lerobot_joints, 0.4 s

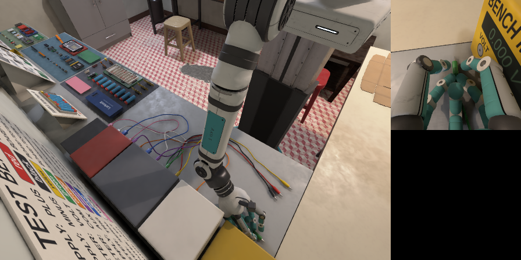R joints -10 91 75 -87 -52 161, 555 293 14, 4 81 -59, 57 -50 -65, 23, tips 0 -29 147, 27 -9 146, 5 7 147, 12 -17 93, -8 -2 146. Torso joints 940. Base. Camera 733 250 669, -40 -45 -80, -72 70 -3
{"j1.pos": -10.4, "j2.pos": 90.6, "j3.pos": 74.9, "j4.pos": -87.4, "j5.pos": -52.1, "j6.pos": 161.4, "grip.pos": 15, "thumb_x.pos": 0.0, "thumb_y.pos": -28.6, "thumb_z.pos": 146.6, "index_x.pos": 26.9, "index_y.pos": -8.8, "index_z.pos": 146.4, "middle_x.pos": 5.0, "middle_y.pos": 6.9, "middle_z.pos": 146.6, "ring_x.pos": 12.4, "ring_y.pos": -17.3, "ring_z.pos": 93.0, "little_x.pos": -7.8, "little_y.pos": -2.4, "little_z.pos": 146.4, "t1.pos": 940.0, "forward.pos": 0.0, "left.pos": 0.0, "turn_left.pos": 0.0}

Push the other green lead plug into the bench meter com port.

{"j1.pos": -10.5, "j2.pos": 87.7, "j3.pos": 78.2, "j4.pos": -87.1, "j5.pos": -52.0, "j6.pos": 161.0, "grip.pos": 13, "thumb_x.pos": 0.0, "thumb_y.pos": -28.8, "thumb_z.pos": 146.7, "index_x.pos": 27.0, "index_y.pos": -8.9, "index_z.pos": 146.4, "middle_x.pos": 2.8, "middle_y.pos": 3.4, "middle_z.pos": 144.8, "ring_x.pos": 12.3, "ring_y.pos": -17.3, "ring_z.pos": 93.2, "little_x.pos": -5.1, "little_y.pos": -2.0, "little_z.pos": 144.6, "t1.pos": 939.9, "forward.pos": 0.0, "left.pos": 0.0, "turn_left.pos": 0.0}
